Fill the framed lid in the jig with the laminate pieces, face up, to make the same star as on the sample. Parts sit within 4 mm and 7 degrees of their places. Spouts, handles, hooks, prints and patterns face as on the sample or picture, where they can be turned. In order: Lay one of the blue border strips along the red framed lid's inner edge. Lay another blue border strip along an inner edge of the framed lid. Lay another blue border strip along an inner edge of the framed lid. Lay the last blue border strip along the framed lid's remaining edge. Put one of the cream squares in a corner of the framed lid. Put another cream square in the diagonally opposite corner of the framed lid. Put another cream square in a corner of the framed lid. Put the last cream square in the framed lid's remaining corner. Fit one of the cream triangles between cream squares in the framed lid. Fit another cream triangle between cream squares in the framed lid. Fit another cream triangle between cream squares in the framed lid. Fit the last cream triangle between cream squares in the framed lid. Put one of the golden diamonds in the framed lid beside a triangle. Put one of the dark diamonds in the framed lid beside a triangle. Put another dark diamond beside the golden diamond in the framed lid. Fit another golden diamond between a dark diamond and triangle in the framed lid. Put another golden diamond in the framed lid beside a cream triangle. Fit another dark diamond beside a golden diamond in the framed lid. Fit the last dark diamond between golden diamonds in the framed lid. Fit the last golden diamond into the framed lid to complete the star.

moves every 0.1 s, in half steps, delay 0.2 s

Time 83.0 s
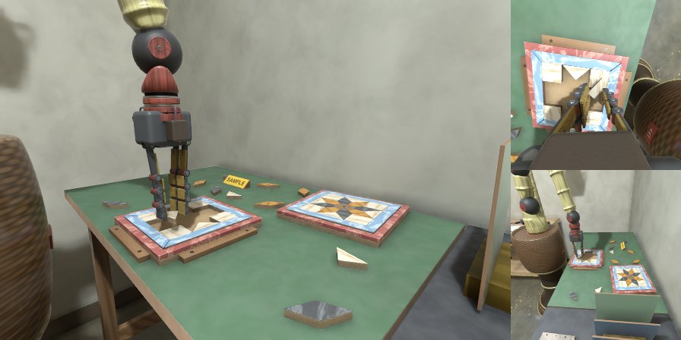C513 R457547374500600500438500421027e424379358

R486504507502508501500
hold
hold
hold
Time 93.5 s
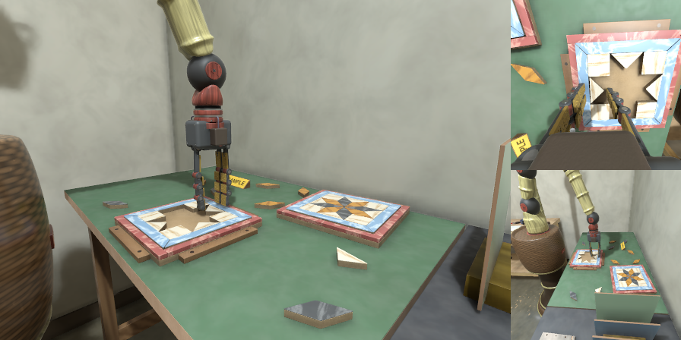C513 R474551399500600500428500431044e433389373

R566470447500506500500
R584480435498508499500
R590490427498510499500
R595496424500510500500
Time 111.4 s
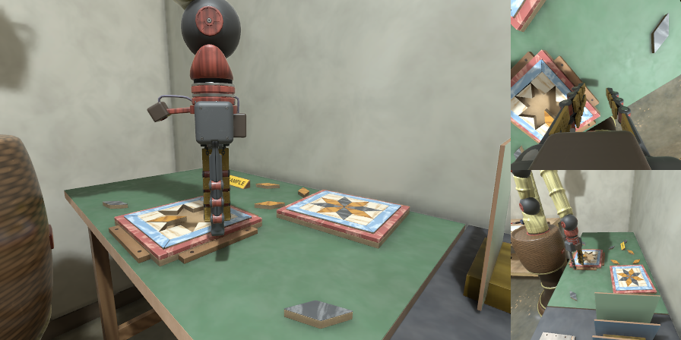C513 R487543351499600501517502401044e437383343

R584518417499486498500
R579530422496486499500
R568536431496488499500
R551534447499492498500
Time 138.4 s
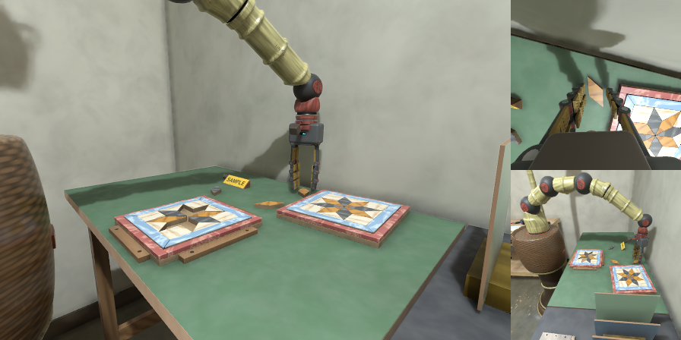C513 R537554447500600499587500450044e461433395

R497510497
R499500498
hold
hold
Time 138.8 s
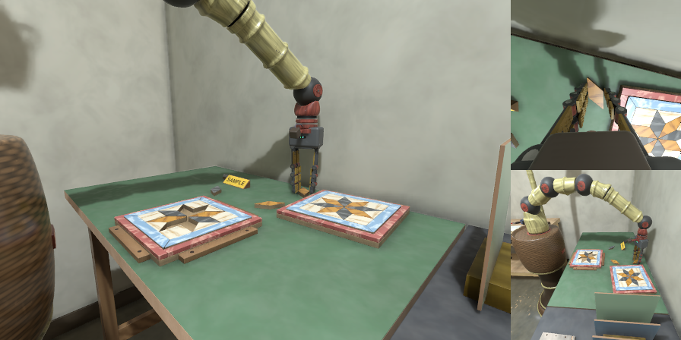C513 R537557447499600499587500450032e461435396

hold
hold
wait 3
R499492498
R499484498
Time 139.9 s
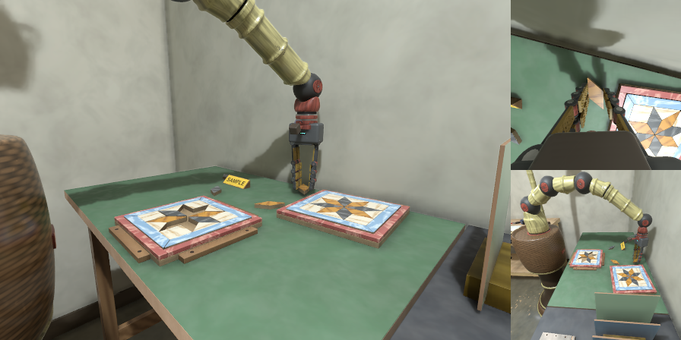C513 R537554447500600499587500450031e461432395

R441458441499488502500
R430476429499486502500
R421490423498484501500
R418498418498484501500
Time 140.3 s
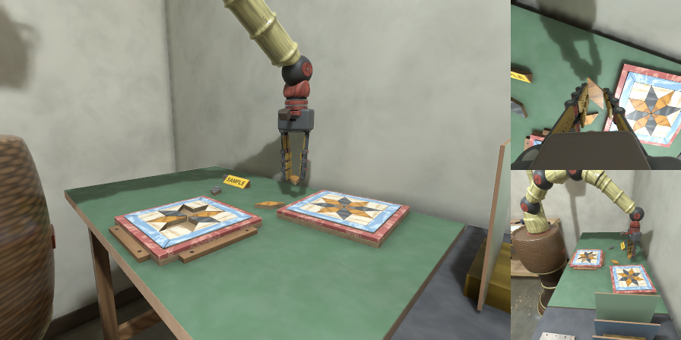C513 R526544437500600500590500457031e455416389

R420496419499484502500
R420496421499484502500
R418496420498484501500
R418498418498484501500
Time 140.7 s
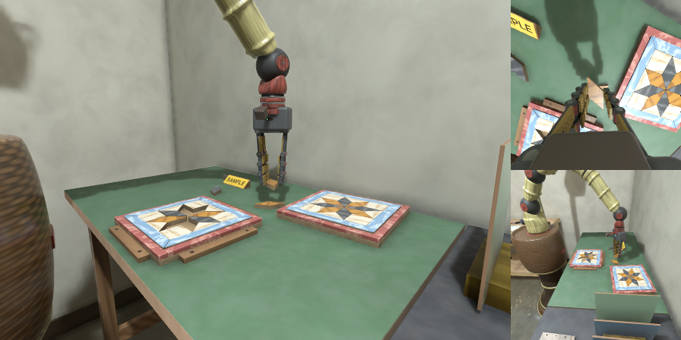C513 R511544422500600500594500467031e446401381

R420498419499484502500
R420498421499484502500
R420500421498484501500
R420506421498484501500
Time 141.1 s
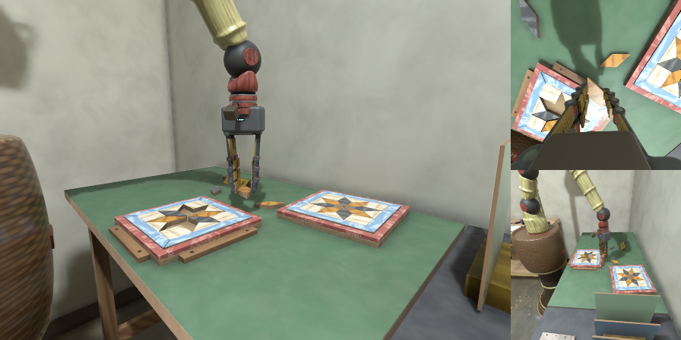C513 R493543405500600500598500478031e438391372

R421514423500486500500
R430518429500488500500
R441520443498488501500
R461516461498492501500
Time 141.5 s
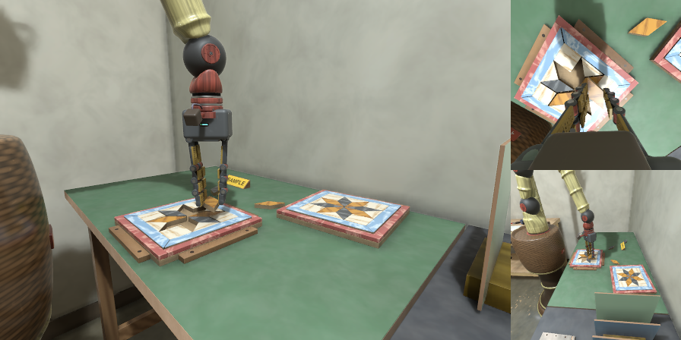C513 R474546386500600500600500491031e430384364

R476512475499496502500
R489504489500498500500
hold
hold
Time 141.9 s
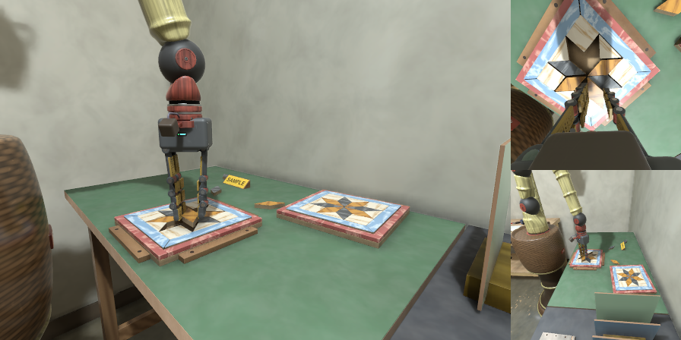C513 R466550379499600500600501496031e429384361

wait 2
R499498498
R499502498500498500500
R499506498500496500500
R498508499
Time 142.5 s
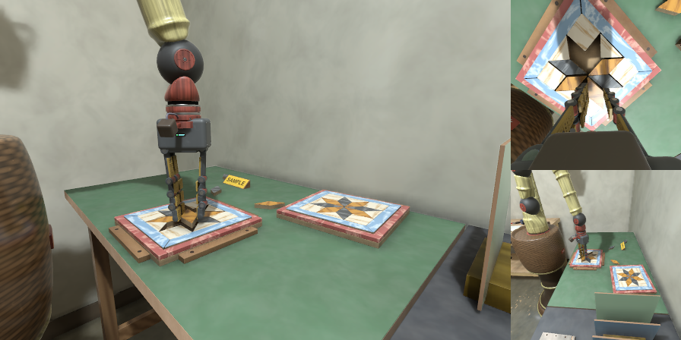C513 R466550378500600500600500496031e429384361

R498508499
R500506500
hold
hold
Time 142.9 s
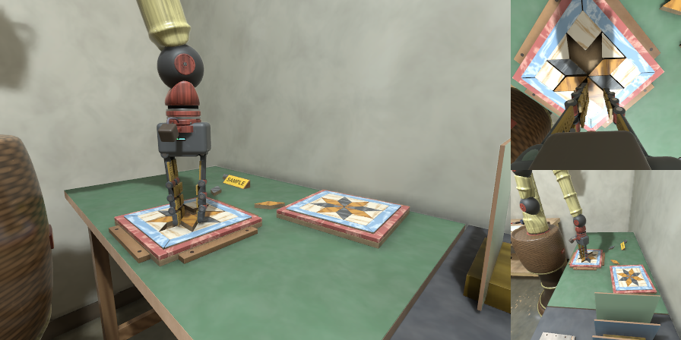C513 R466552378500600499600500498031e430386362

hold
hold
R498498499500500500513
hold
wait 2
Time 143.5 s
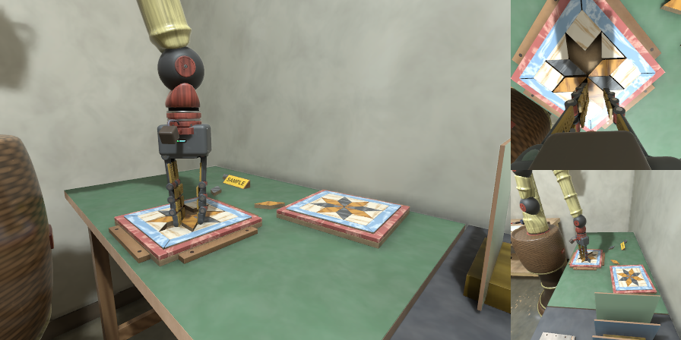C513 R466552379500600499600500498031e431386362

hold
hold
R499496498
R499488498
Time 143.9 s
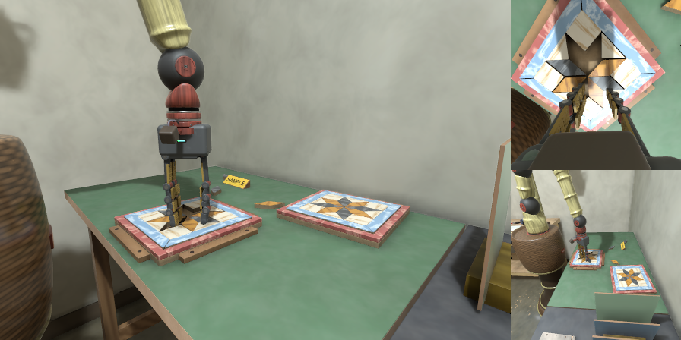C513 R466552379500600499600500498044e431386362

R499480502
R500470516
R498466537
R501466565
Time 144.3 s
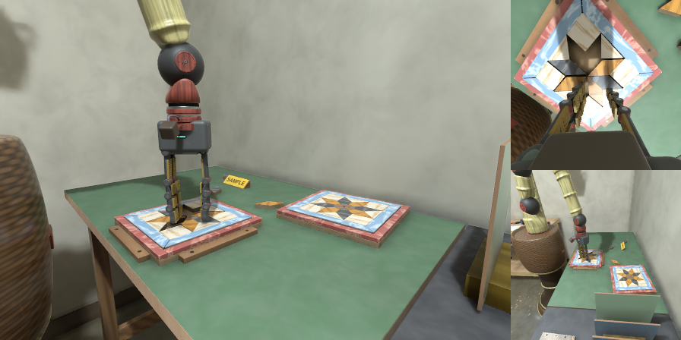C513 R466550379500600500600500498044e429385362

R503472588
R503482606
R504492617502498501500
R503496621
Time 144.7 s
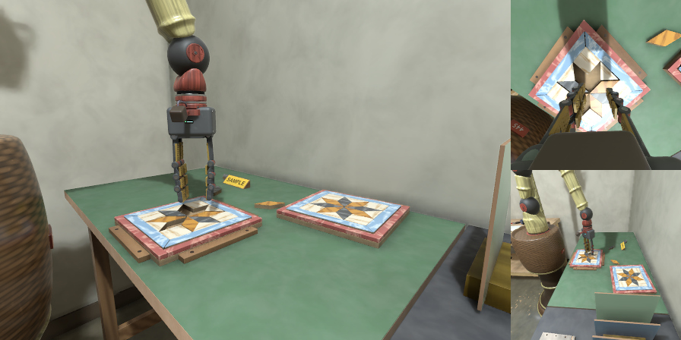C513 R467544395500600499600500498044e425382367

R503498621502498501500
R505498621
R503498619
R505496619502498501500
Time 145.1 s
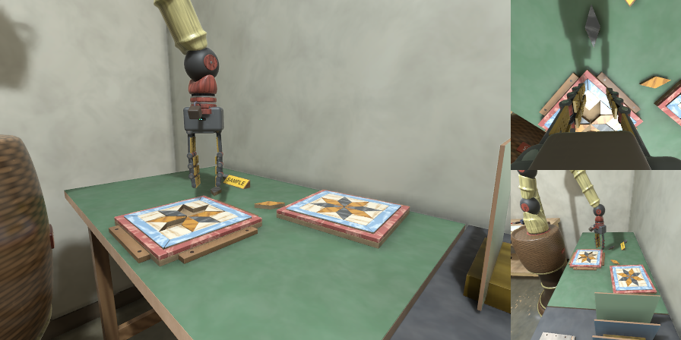C513 R468543421500600498600500499044e425386380

R505496619
R505498621
R505498619
R505498619504498501500
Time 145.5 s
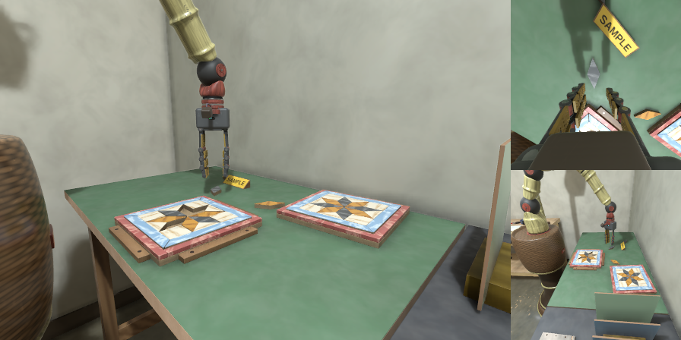C513 R470543448500600498600500500044e425394394

R505496619
R504498617
R504502615502498499500
R504512602
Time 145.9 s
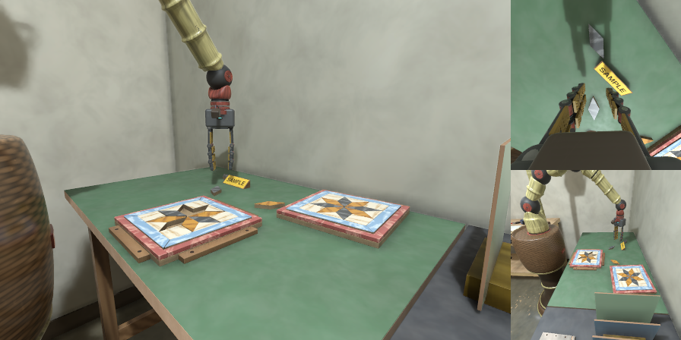C513 R471543474499600499600501501044e425404407

R504524584
R504534555
R502536532
R501530511
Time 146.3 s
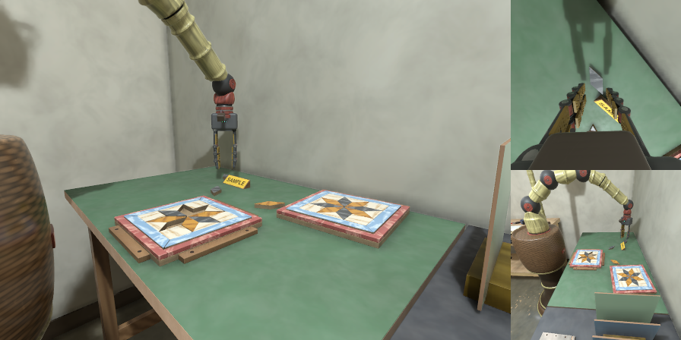C513 R472548496500600498600500502044e426419420

R500518500
R499508496
hold
hold
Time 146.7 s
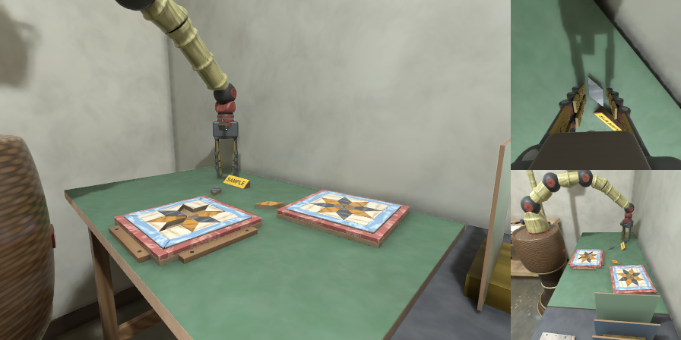C513 R472554499500600499600500502044e426426423

hold
hold
hold
R502494494
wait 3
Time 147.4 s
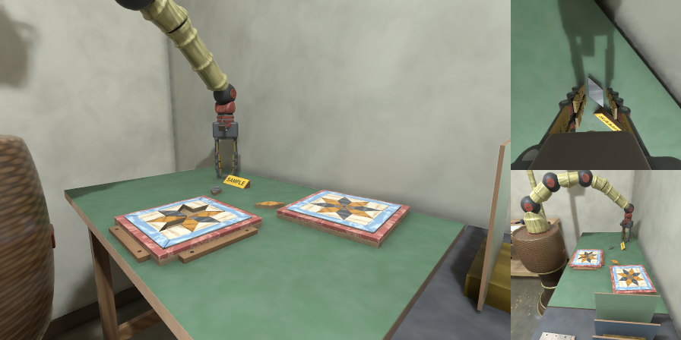C513 R472554499500600499600500502044e427426423

R499506498500500500483
R499512498
R499510496
hold
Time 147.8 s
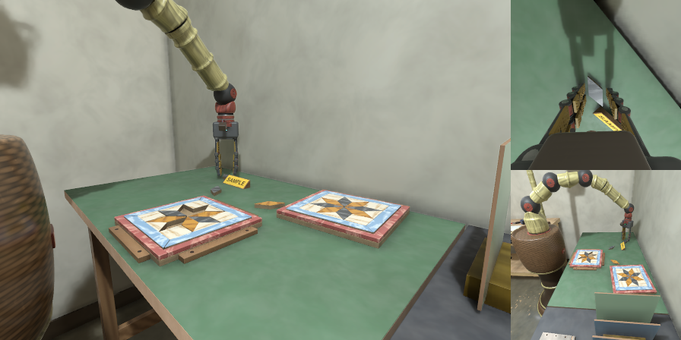C513 R472555498500600499600500502044e427426423

hold
hold
R499496498
hold
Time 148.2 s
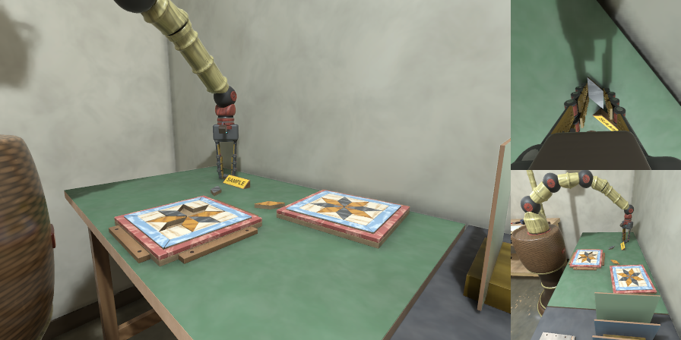C513 R472557498500600499600500502032e427427423

hold
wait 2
R499494496
R499484496
R499472498
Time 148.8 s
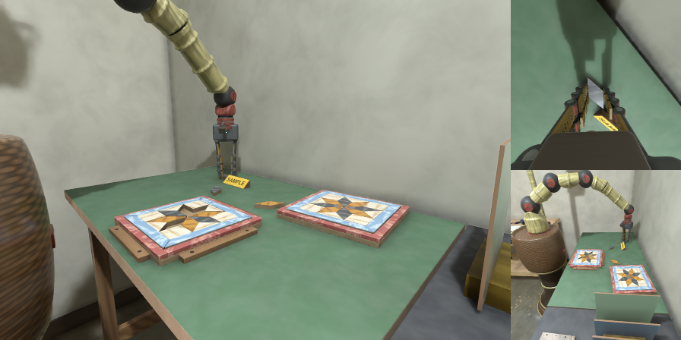C513 R472557498500600499600500502031e427427423

R501456498
R500448494
R499450481500504500500
R497458464500508500500
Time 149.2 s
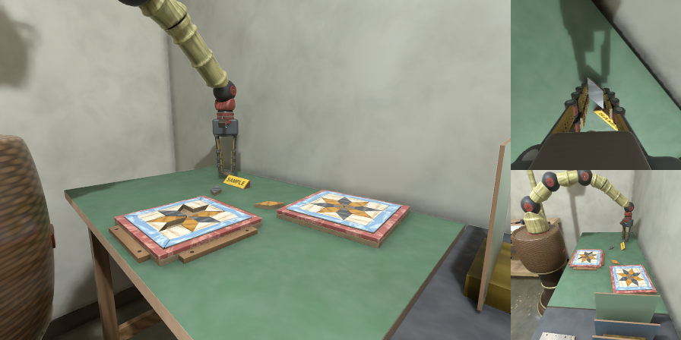C513 R472550498500600500600500502031e426424422

R498472439499512502500
R498486417499518502500
R496494398500524500500
R493496388500526500500
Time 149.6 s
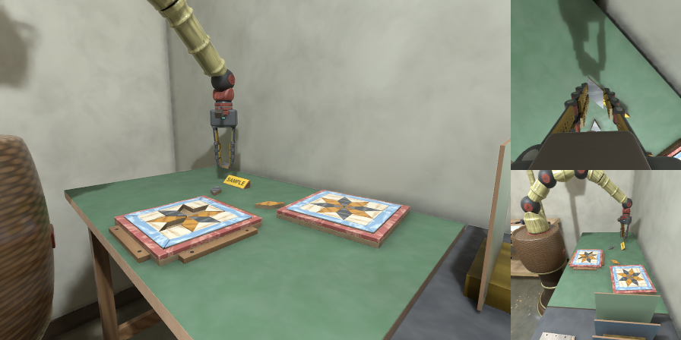C513 R472543489500600500600500495031e425414417

R494496384498526501500
R494498382498526501500
R496498383498526499500
R494496382498528499500
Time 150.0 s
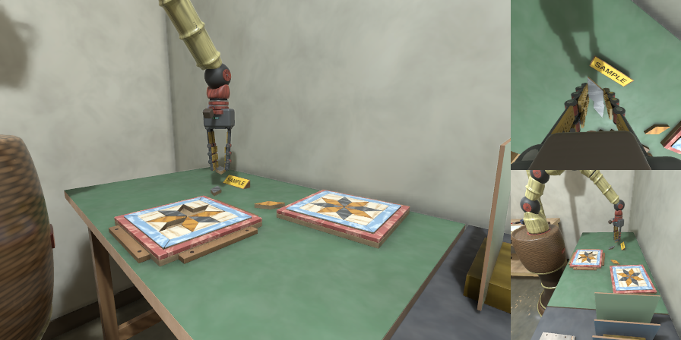C513 R470543465500600500597500476031e425402405

R494496384498528501500
R494496384498526501500
R496498383498526499500
R494500382498526499500
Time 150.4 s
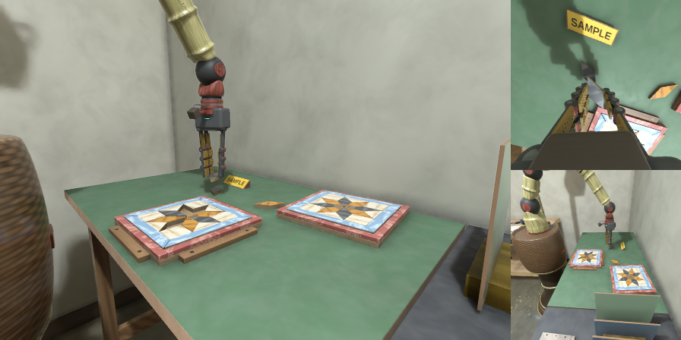C513 R469543440500600500590500456031e425393393

R494506382499526502500
R496512385499526502500
R496518398498524499500
R496520416498520499500
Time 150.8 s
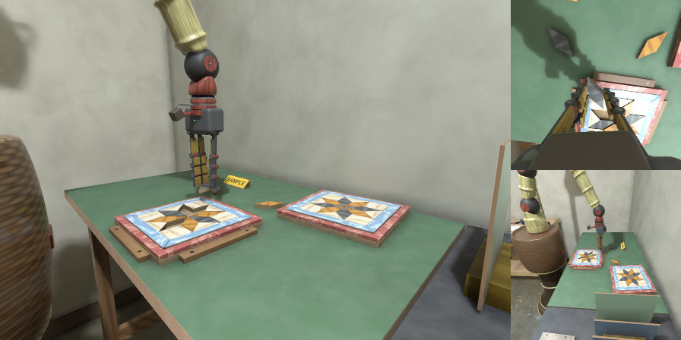C513 R468545415499600501580501439031e425387380

R495516441498514499500
R498510462498508499500
R499504481
R500500494
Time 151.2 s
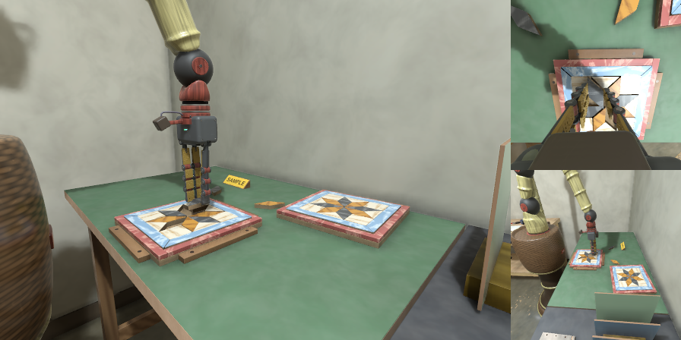C513 R467549399499600500571501429031e427386372

hold
hold
hold
hold
R498498499
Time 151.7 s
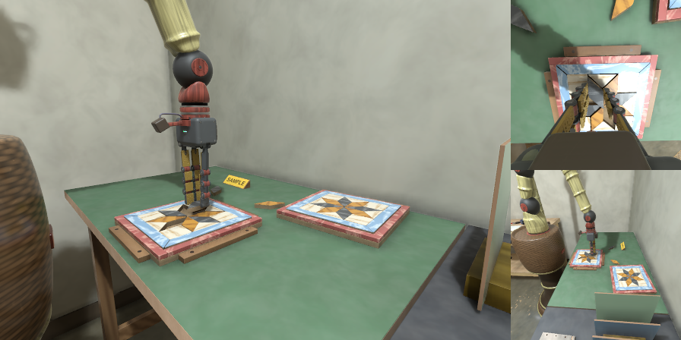C513 R467549398499600500570500429031e428387372

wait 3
R499498498500502500500
R499502498500504500500
R501506498
R501508498
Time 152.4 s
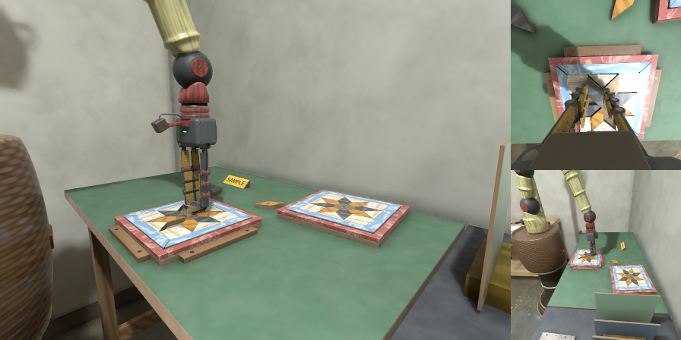C513 R467550398499600500570500429031e428387372

R501508498
R501506498
hold
R499498498
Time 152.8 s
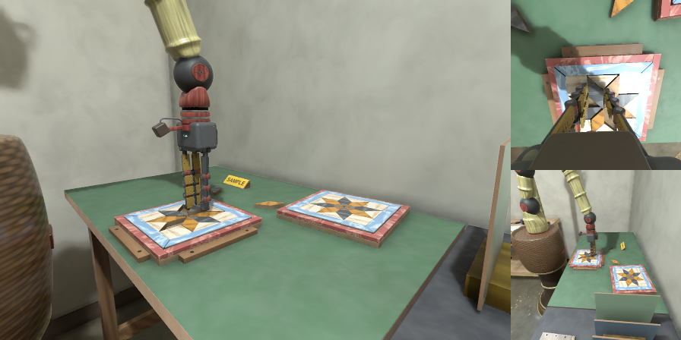C513 R467552398499600499569500428031e429388373

hold
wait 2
R500498500500500500513
hold
hold
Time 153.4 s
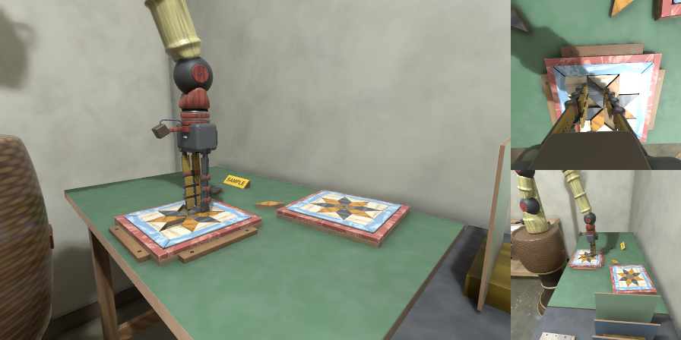C513 R467552398499600500569500428031e429389373

hold
hold
hold
hold
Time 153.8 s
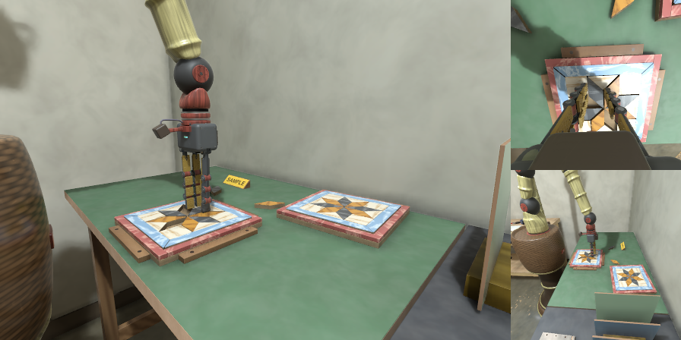C513 R467552398499600499569500428035e430389373

hold
R499492498
R499486498
R500476506500498500500
R500468523500494500500
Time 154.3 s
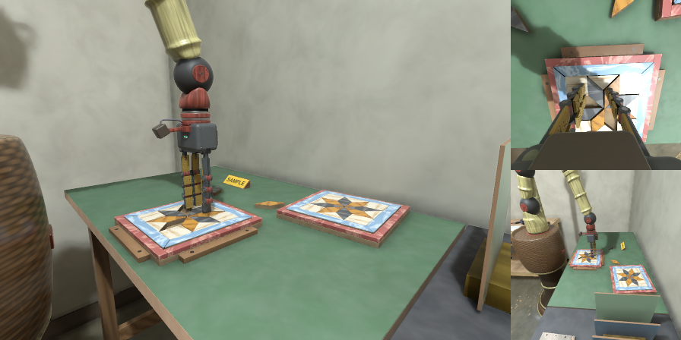C513 R467552398499600499569500428044e429388373

R500464548500490500500
R499466574500484500500
R501476598500478500500
R503490613502474501500
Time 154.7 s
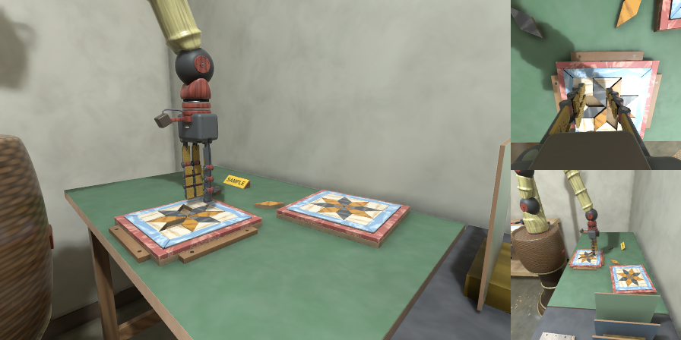C513 R467547402499600499571500430044e426386374

R503504621502474501500
R500516622502474501500
R501528614502474501500
R501536598502476501500
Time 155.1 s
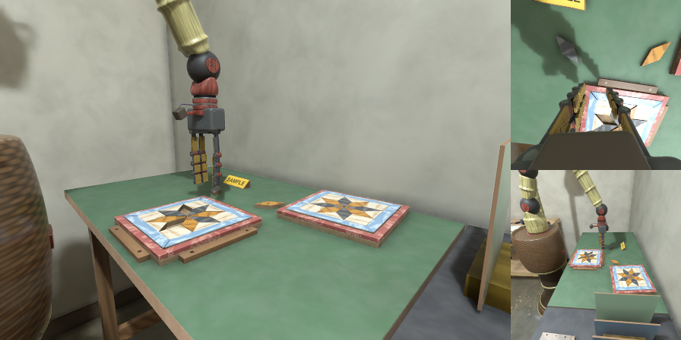C513 R468544427500600499583500445044e425389385

R501534573502482501500
R502526546502488499500
R502514523504494499500
R500504506
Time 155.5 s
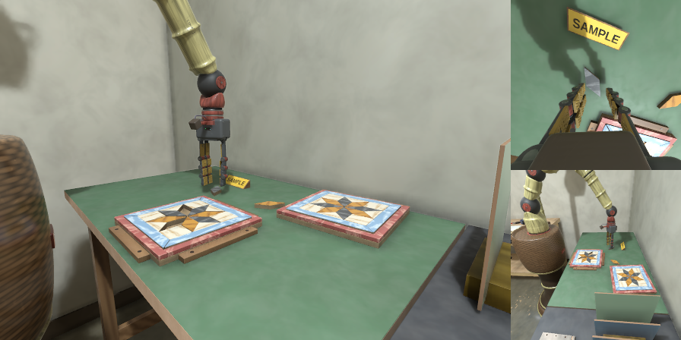C513 R468552449499600498591500460044e427400399

hold
hold
hold
R501506498500500500483
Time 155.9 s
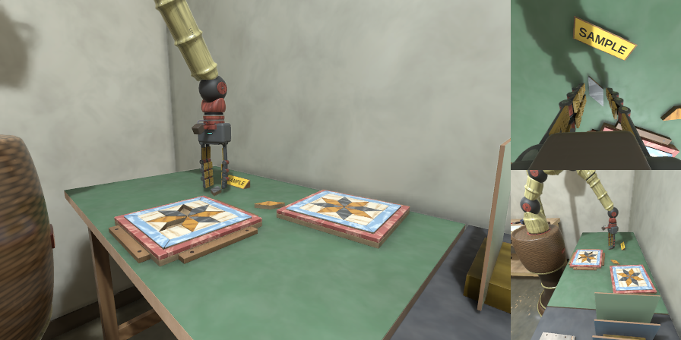C513 R468554453500600499593500462044e427403401

R501514498
R499510498
hold
hold
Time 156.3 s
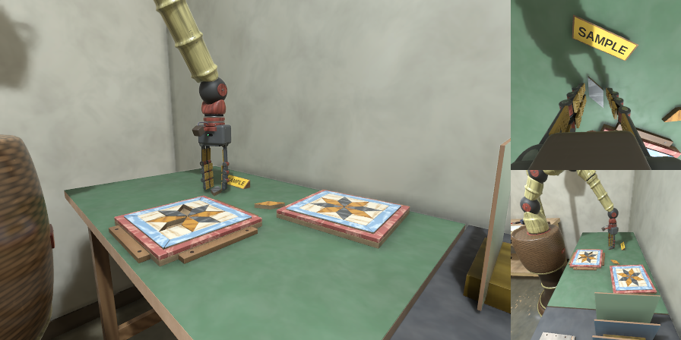C513 R469555453500600499593500462044e428404402

R499496496
hold
hold
hold
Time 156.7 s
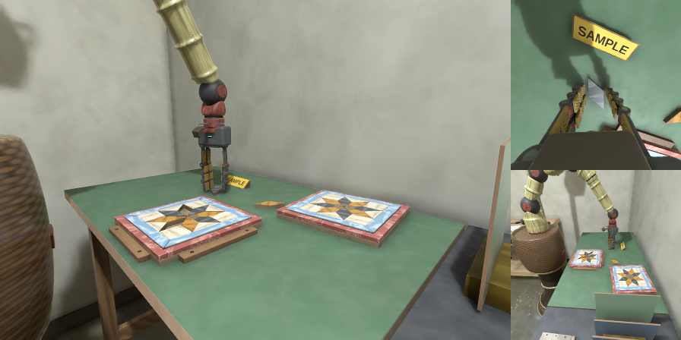C513 R468556453500600500593500462044e428404402

hold
hold
hold
R499486498
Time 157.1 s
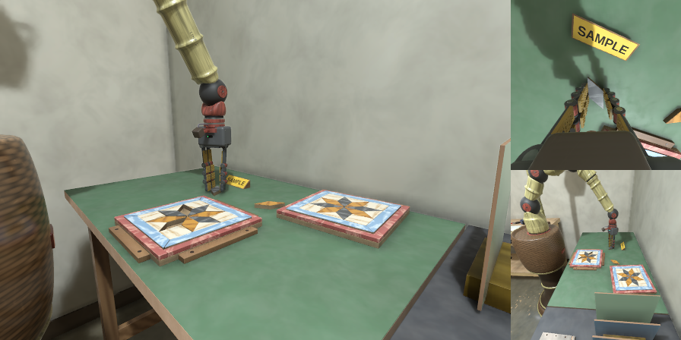C513 R469556453500600500593500462031e428404402

R499472496
R498458483500502500500
R495450464500506500500
R493450440500510500500
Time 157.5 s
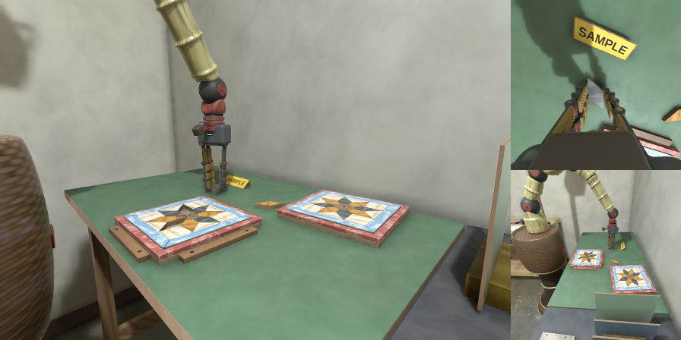C513 R468554453500600500593500462031e427402401

R491458419500512500500
R488474399499514502500
R486488389498516501500
R485496386498518499500
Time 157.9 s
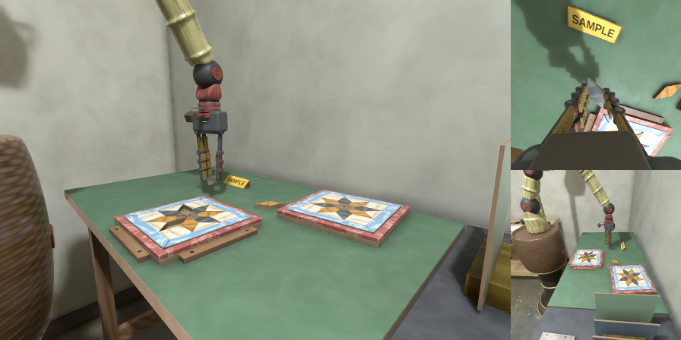C513 R467545441500600500590500456031e424392392

R485498386498518499500
R485498384498518499500
R485500384498518499500
R485506384498518501500
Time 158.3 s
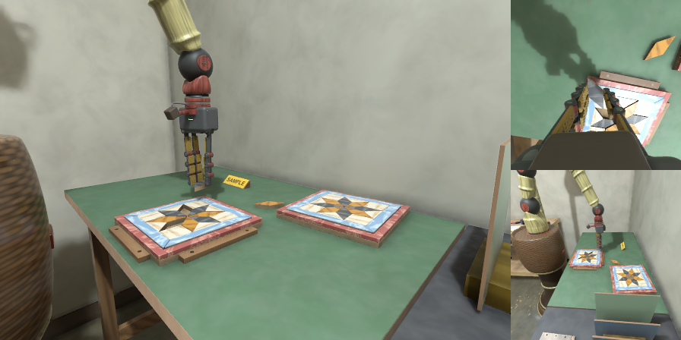C513 R464543417500600500584500445031e422385379

R487512387498518501500
R488518399498516499500
R490522414498512499500
R491518440498508499500
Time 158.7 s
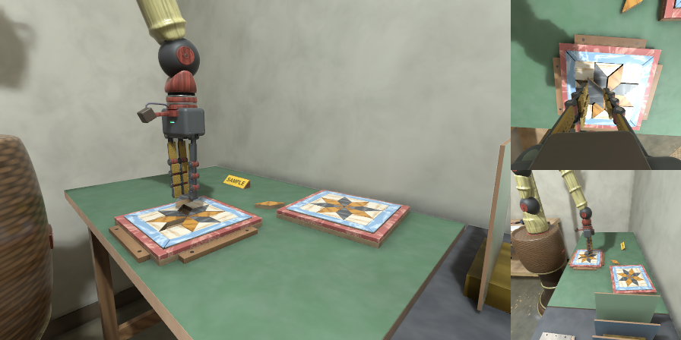C513 R460545393499600500575501434031e422382367

R496512462498506499500
R498504483
R497500495
R498498499
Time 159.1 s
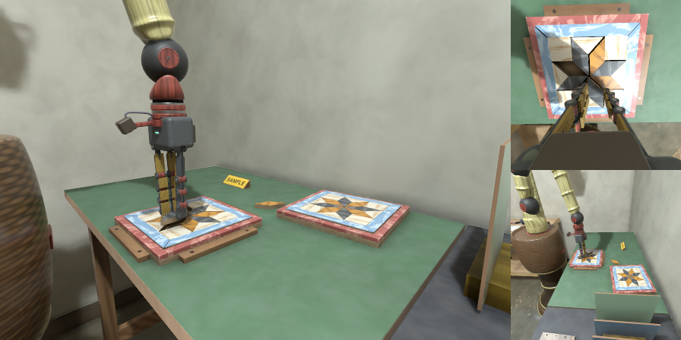C513 R459549379500600500570500429031e425382361

hold
hold
R499502498500502500500
R498506499
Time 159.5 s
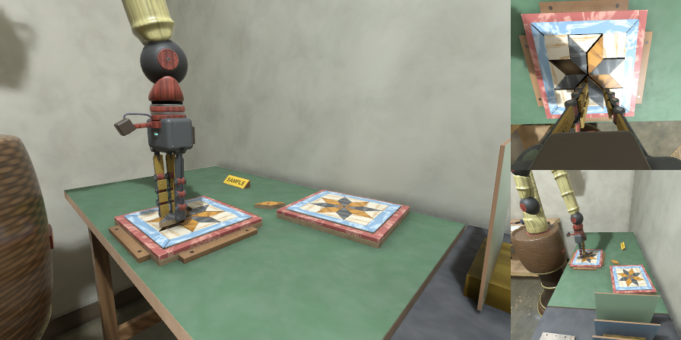C513 R459549379500600499570500429031e425383361

R500508500
R500506500
R499506498
R499504498
